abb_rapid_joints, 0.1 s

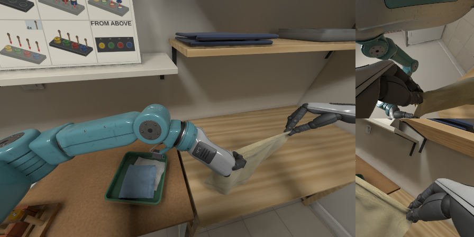R joints -6 56 59 118 101 -92 1, 353 -427 328, 11 39 -91, 94 25 22, 0, tips 15 45 125, 22 52 126, 2 46 125. L joints 88 10 -78 111 101 -38 -82, 313 -193 317, 29 -77 -57, 91 40 -7, 0, tips 13 -42 125, 21 -50 126, 3 -50 125. Torso joints 284. Base. Head -12 38. Camera 162 -18 591, 77 -16 -62, -21 -98 0
T_ROB_R: MoveAbsJ [-5.6,55.9,59.1,117.6,101.0,-92.4,0.7], vmax, fine, tool0;
T_ROB_R: g_MoveTo 0.0;
T_ROB_R: Set_thumb [15.1,44.9,125.1];
T_ROB_R: Set_index [22.0,52.3,126.3];
T_ROB_R: Set_middle [2.4,46.4,125.0];
T_ROB_L: MoveAbsJ [88.3,9.9,-78.4,110.6,100.7,-38.4,-82.0], vmax, fine, tool0;
T_ROB_L: g_MoveTo 0.0;
T_ROB_L: Set_thumb [13.2,-42.4,125.1];
T_ROB_L: Set_index [21.4,-50.5,125.7];
T_ROB_L: Set_middle [3.4,-50.0,124.8];
Set_torso [283.6];
Set_base [0.0,0.0,0.0];
Set_head [-12.0,38.1];

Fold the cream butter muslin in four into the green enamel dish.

T_ROB_R: MoveAbsJ [-5.5,56.0,59.1,117.3,101.0,-92.4,0.5], vmax, fine, tool0;
T_ROB_R: Set_thumb [18.6,78.2,108.9];
T_ROB_R: Set_index [18.0,28.5,114.3];
T_ROB_R: Set_middle [4.6,37.7,119.6];
T_ROB_L: MoveAbsJ [88.5,10.3,-78.4,111.0,100.6,-38.5,-81.6], vmax, fine, tool0;
T_ROB_L: Set_thumb [19.4,-75.5,109.4];
T_ROB_L: Set_index [18.7,-28.2,114.9];
T_ROB_L: Set_middle [4.8,-39.6,119.3];
Set_base [0.0,0.2,0.0];
Set_head [-12.1,38.1];
